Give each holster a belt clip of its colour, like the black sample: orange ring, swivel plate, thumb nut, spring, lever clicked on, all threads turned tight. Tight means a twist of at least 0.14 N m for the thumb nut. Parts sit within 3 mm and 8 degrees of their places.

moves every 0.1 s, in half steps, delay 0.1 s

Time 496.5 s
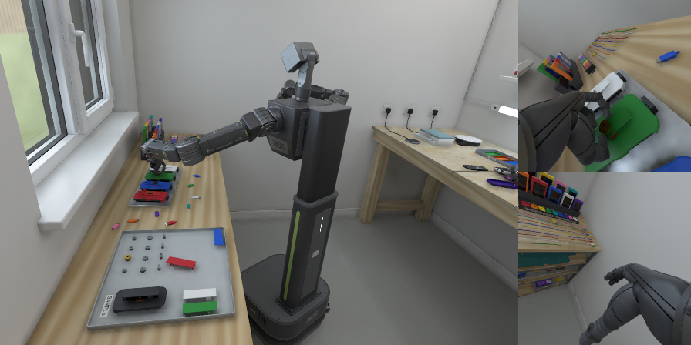C524 R536610710500600500434500575080t513489603i520590604m505589605r492534555l482533550e627576693 L393670596500600501515501401009t505476590i525446592m506462560r492466555l482467549e448608525

Lt510502500i490497500
Lt507500500i494501500
Lt503497499i498505499
Lt501494498i501508498
Lt500493498i501508498
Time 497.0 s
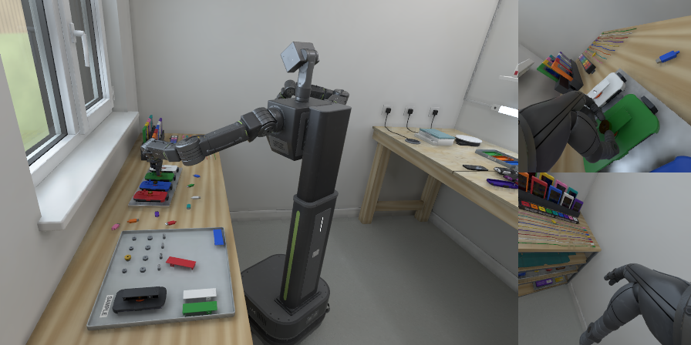C524 R536610710500600500434500575080t513489603i520590604m505589605r492534555l482533550e627575693 L393670596500600501515501401010t516477590i515446592m506462560r492466555l482467549e448608525

Lt499494499
Lt498494499i501506498
Lt497494499i502506498
Lt496494498i503507497
Lt496494498i504507497
Lt496493497i503507497
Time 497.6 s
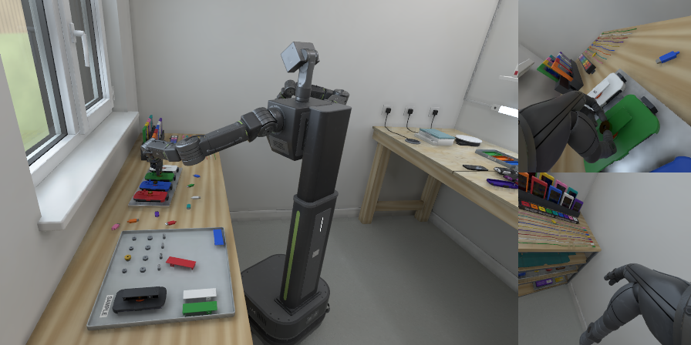C524 R536610710500600500434500575080t513489603i520590604m505589605r492534555l482533550e627575693 L393669596500600500515501401008t513475591i517447593m506462560r492466555l482467549e448608525

Lt497493498i502507498
Lt498493498i501507498
hold
Lt497501500i503499500
Lt496503500i504496500
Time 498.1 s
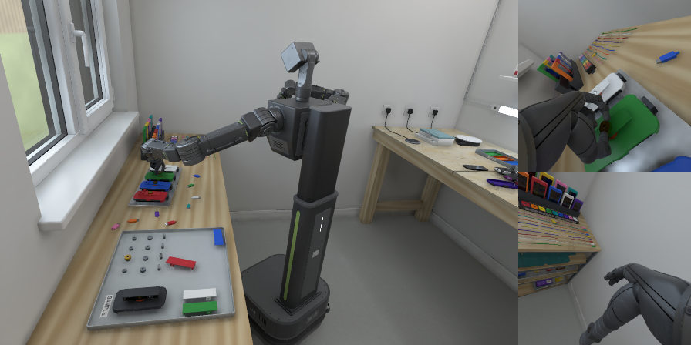C524 R536610710500600500434500575080t513489603i520590604m505589605r492534555l482533550e627575693 L393669596499600501515501401004t507473591i523450592m506462560r492466555l482467549e448608525

Lt498503500i503496500
Lt503503500i498495500
Lt508503500i492496500
Lt510503500i489497500
Lt508501500i492499500
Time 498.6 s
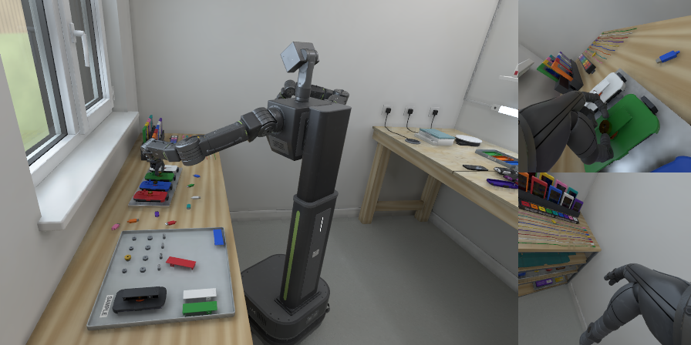C524 R536610710500600500434500575080t513489603i520590604m505589605r492534555l482533550e627576693 L393670596500600501515501401012t510478591i520444593m506462560r492466555l482467549e448608525

Lt504498499i496503499
Lt502495499i500507499
Lt501493499i501509498
Lt499494499
Lt498494499i501506498
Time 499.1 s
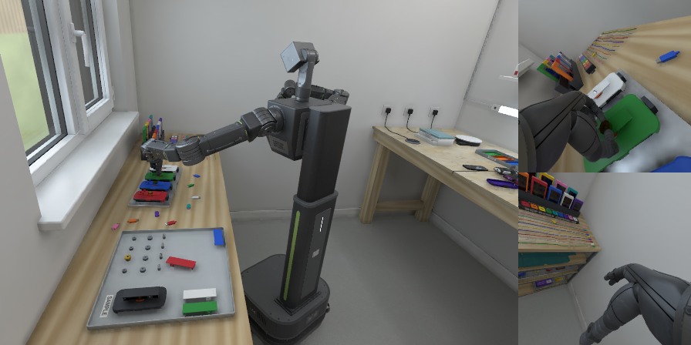C524 R536610710500600500434500575080t513489603i520590604m505589605r492534555l482533550e627575693 L393669596500600501515501401009t516476590i515447592m506462560r492466555l482467549e448608525

Li502506497
Lt497494498i503507497
Lt496494498i503507497
Lt496493498i503507497
Lt497493498i503507497
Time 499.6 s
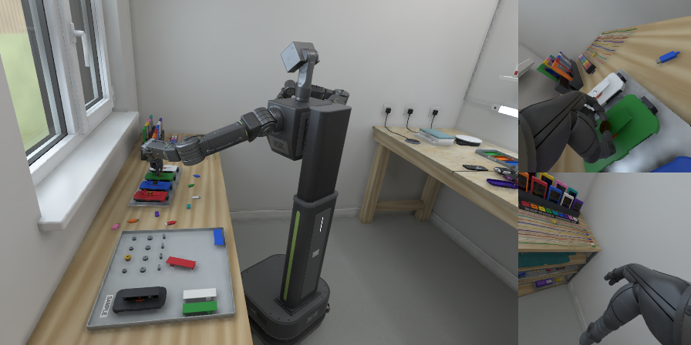C524 R536610710500600500434500575080t513489603i520590604m505589605r492534555l482533550e627575693 L393669596500600500515501401008t512475591i518448593m506462560r492466555l482467549e448608525

Lt498493498i502507497
Lt499493498
Lt497500500i502500500
Lt496502500i503497500
Lt497503500
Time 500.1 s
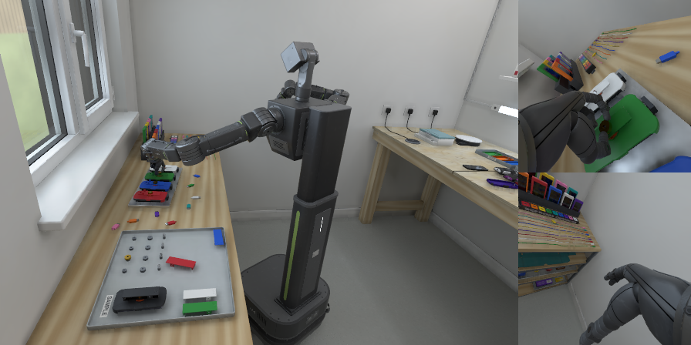C524 R536610710500600500434500575080t513489603i520590604m505589605r492534555l482533550e627575693 L393669596500600501515501401005t506474591i524450592m506462560r492466555l482467549e448608525

Lt501503500i500496500
Lt506503500i495496500
Lt510503500i491496500
Lt510502500i491497500
Lt506500500i494501500
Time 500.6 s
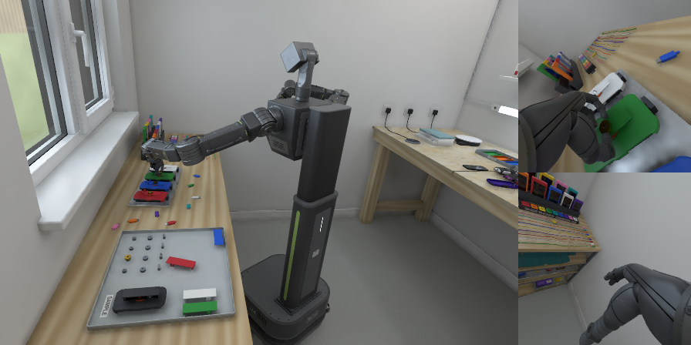C524 R536610710500600500434500575080t513489603i520590604m505589605r492534555l482533550e627575693 L393670596500600501515501401013t512478591i518443592m506462560r492466555l482467549e448608525

Lt502496499i498506499
Lt500493498i500509498
Lt499493499i501508498
hold
Lt498494499i502506498
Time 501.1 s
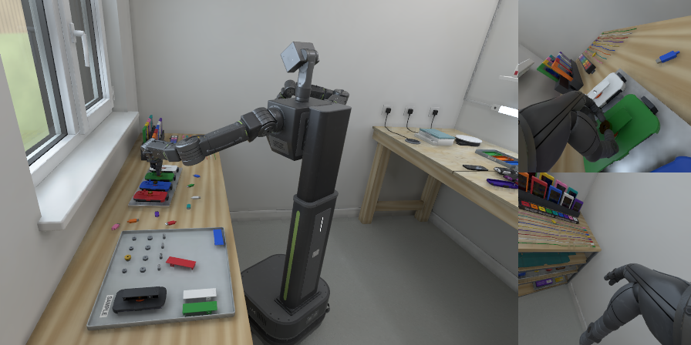C524 R536610710500600500434500575080t513489603i520590604m505589605r492534555l482533550e627575693 L393669596500600501515501401009t516476591i515447592m506462560r492466555l482467549e448608525

Lt497494498i503506497
Lt496494498i503507497
Lt496494497i503507497
Lt497493498i503507498
Lt497493498i502507498
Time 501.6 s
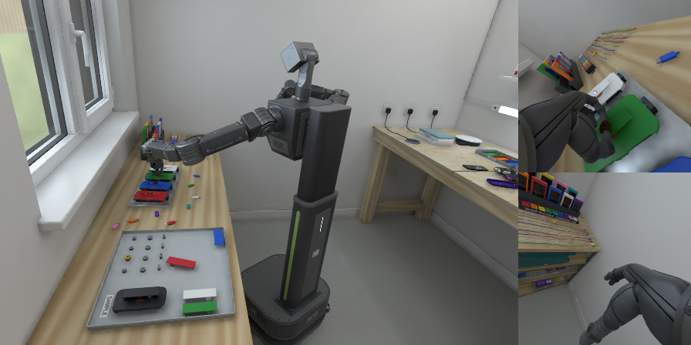C524 R536610710500600500434500575080t513489603i520590604m505589605r492534555l482533550e627576693 L393669596500600500515501401007t511475591i519448592m506462560r492466555l482467549e448608525

L502500499t498493498i501507497
Lt497499500i502501500
Lt497502500i503498500
Lt496503500i503496500
Lt499503500i501496500
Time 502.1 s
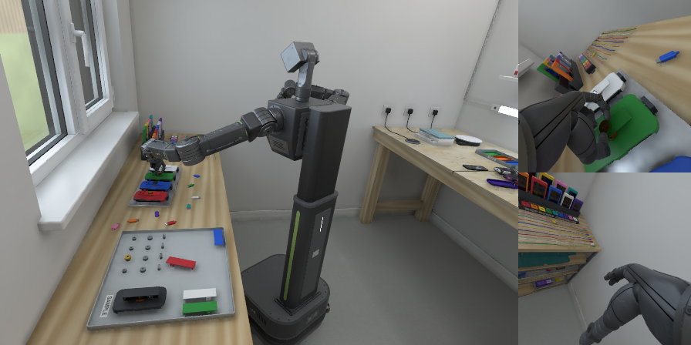C524 R536610710500600500434500575080t513489603i520590604m505589605r492534555l482533550e627576693 L393670596500600501515501401006t505474591i525449592m506462560r492466555l482467549e448608525

Lt504503500i496496500
Lt509503500i492496500
Lt511502500i490497500
Li493500500
Lt504497499i497504499
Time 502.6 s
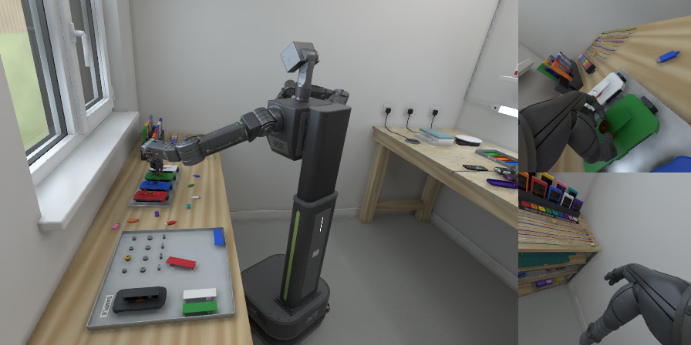C524 R536610710500600500434500575080t513489603i520590604m505589605r492534555l482533550e627575693 L393670596500600501515501401013t514478591i516443592m506462560r492466555l482467549e448608525

Lt501494498i500508498
Lt500492498i501508498
Lt498494499
Li502506498
Lt497494498
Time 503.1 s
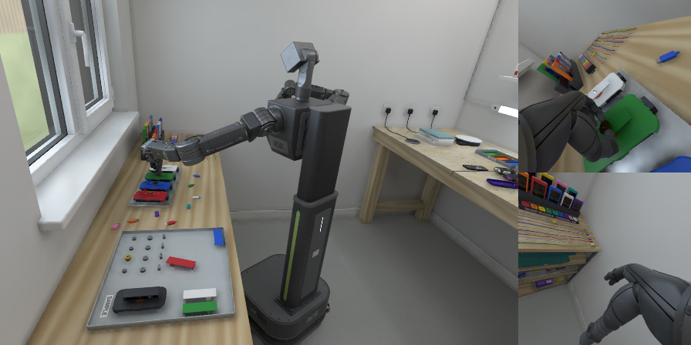C524 R536610710500600500434500575080t513489603i520590604m505589605r492534555l482533550e627575693 L393670596500600501515501401009t516476591i515447592m506462560r492466555l482467549e448608525

Lt497494498i503507497
Lt496494498i503507497
Lt496493498i503507497
Lt497493498
Lt498492498i501507498
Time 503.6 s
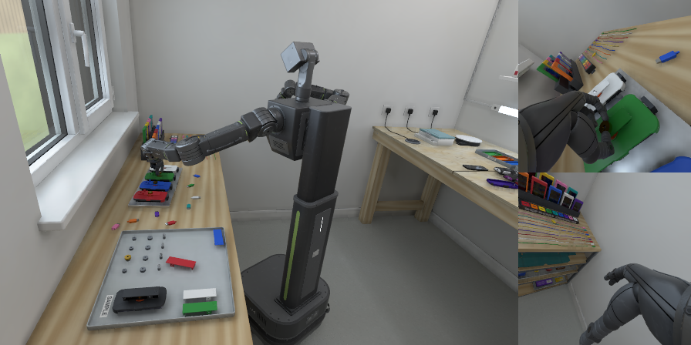C524 R536610710500600500434500575080t513489603i520590604m505589605r492534555l482533550e627576693 L393670596500600501515501401006t510475591i520449592m506462560r492466555l482467549e448608525

hold
Lt497500500i503500500
Lt496502500i504497500
Lt497503500i503496500
Lt502503500i499495500
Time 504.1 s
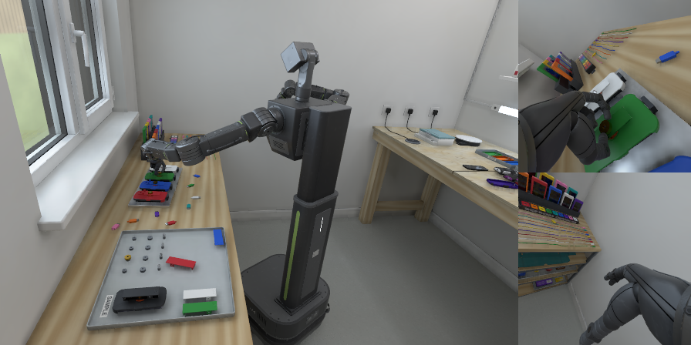C524 R536610710500600500434500575080t513489603i520590604m505589605r492534555l482533550e627576693 L393670596500600501515501401007t505475591i525449592m506462560r492466555l482467549e448608525

Lt507503500i493495500
Lt511503500i490496500
Lt509501500i491499500
Lt505499499i495502499
Lt502496499i499506499
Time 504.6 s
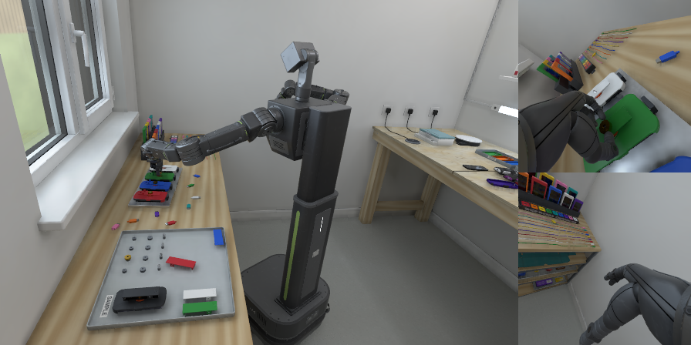C524 R536610710500600500434500575080t513489603i520590604m505589605r492534555l482533550e627575693 L393670596500600501515501401013t515478591i515443592m506462560r492466555l482467549e448608525

Lt500493498i501509498
Lt498494499
Li501506498
Lt498494498i502506497
Lt497494498i503507497
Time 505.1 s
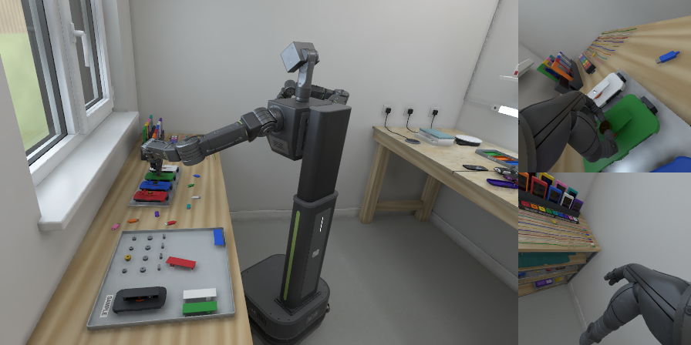C524 R536610710500600500434500575080t513489603i520590604m505589605r492534555l482533550e627575693 L393670596500600500515501401009t515476591i515447592m506462560r492466555l482467549e448608525

Lt497494498i504507497
Lt496493498
Lt497493498i502507498
Lt497493498i501507498
Lt499493498i501507498
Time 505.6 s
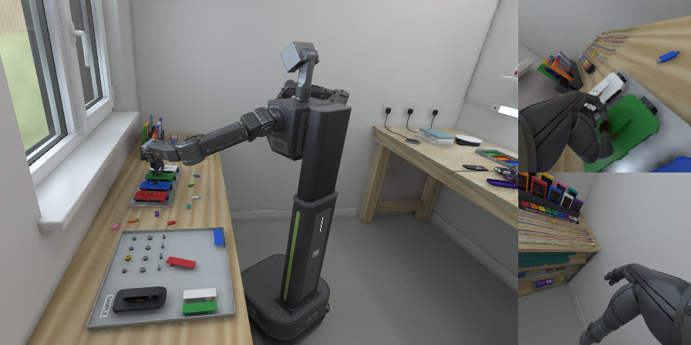C524 R536610710500600500434500575080t513489603i520590604m505589605r492534555l482533550e627575693 L393670596500600501515501401006t509474591i521449592m506462560r492466555l482467549e448608525

Lt497499500i502501500
Lt496502500i503498500
Lt496503500i503496500
Lt500503500i501495500
Lt506503500i496495500
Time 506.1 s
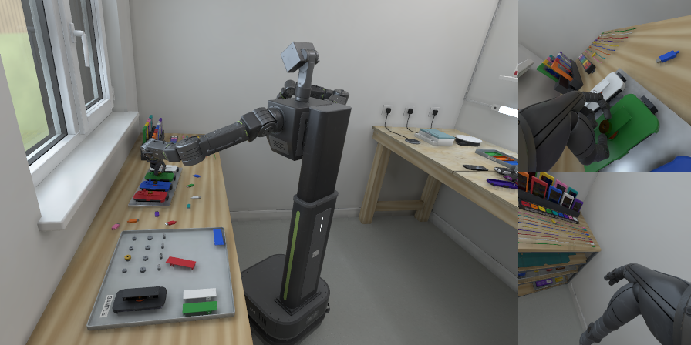C524 R536610710500600500434500575080t513489603i520590604m505589605r492534555l482533550e627576693 L393670596500600500515501401008t504475591i526448593m506462560r492466555l482467549e448608525

Lt510503500i491496500
Lt510502500i490498500
Lt507500499i494501499
Lt503497499i498505499
Lt501494499i500508498
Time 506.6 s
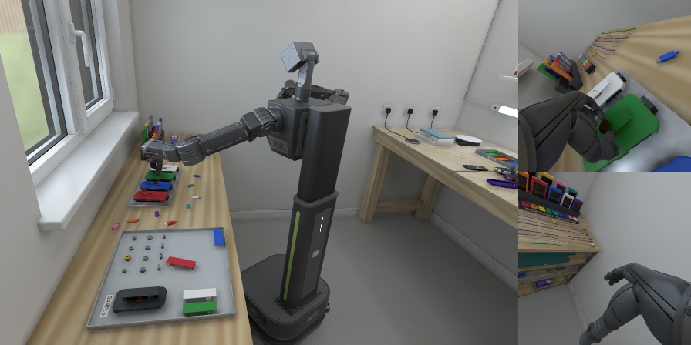C524 R536610710500600500434500575080t513489603i520590604m505589605r492534555l482533550e627575693 L393670596500600501515501401012t516478590i515444592m506462560r492466555l482467549e448608525

Lt500493499i501508498
Lt499494499
Lt498494498
Lt497494498i502506497
Lt496494498i503507497
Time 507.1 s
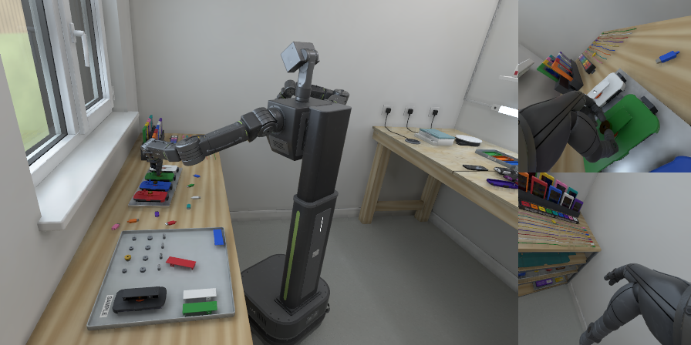C524 R536610710500600500434500575080t513489603i520590604m505589605r492534555l482533550e627575693 L393670596500600500515501401008t515476591i515447592m506462560r492466555l482467549e448608525

Lt496494498i504507497
Lt496493498
Lt497493498i502507498
Lt498493498
Lt499493498
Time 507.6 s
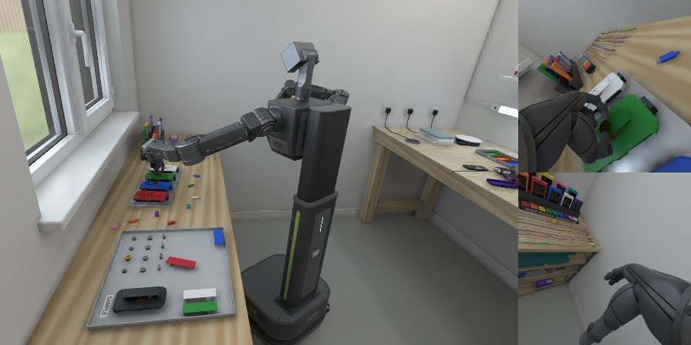C524 R536610710500600500434500575080t513489603i520590604m505589605r492534555l482533550e627575693 L393670596500600501515501401005t509474591i522450592m506462560r492466555l482467549e448608525

Lt497501500i503499500
Lt496503500i504496500
Lt498503500i503496500
Lt503503500i498495500
Lt508503500i492496500
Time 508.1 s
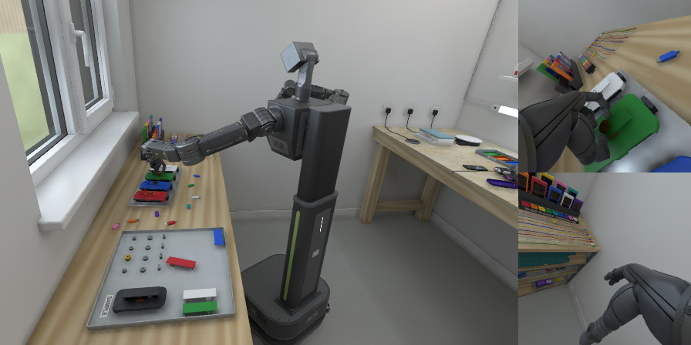C524 R536610710500600500434500575080t513489603i520590604m505589605r492534555l482533550e627576693 L393670596500600501515501401009t505476590i526447592m506462560r492466555l482467549e448608525

Lt510503500i489497500
Lt508501500i492499500
Lt504498499i496503499
Lt502495499i500507499
Lt500493498i501509498
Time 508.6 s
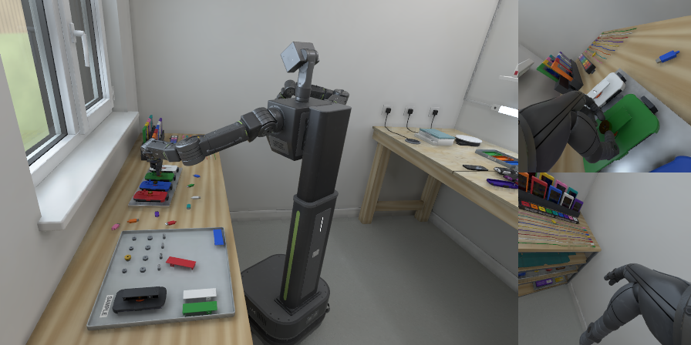C524 R536610710500600500434500575080t513489603i520590604m505589605r492534555l482533550e627575693 L393670596500600501515501401011t516477590i514445592m506462560r492466555l482467549e448608525

Lt499494499
Lt498494499i501506498
Li502506497
Lt497494498i503507497
Lt496494498i503507497
